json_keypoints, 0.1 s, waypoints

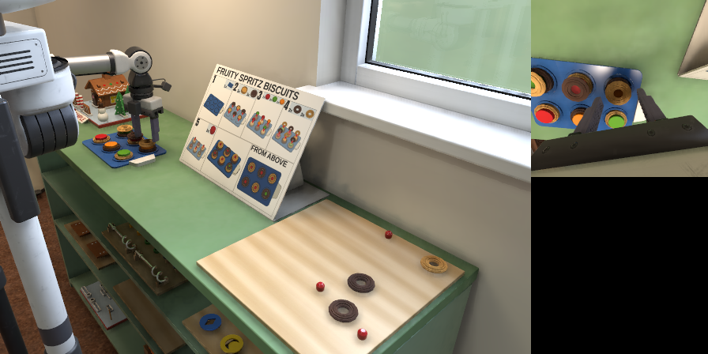R 643 267 59, -1 1 -100, 16 -99 -1, 60. Camera -80 -787 560, 69 56 -46, 64 -77 0
{"arm": {"points": [643.6, 265.9, 179.4, 636.4, 306.8, 59.9, 649.3, 227.8, 58.9]}}

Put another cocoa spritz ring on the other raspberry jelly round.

{"arm": {"points": [640.3, 238.7, 209.4, 633.5, 278.8, 89.7, 646.5, 199.9, 89.2]}}
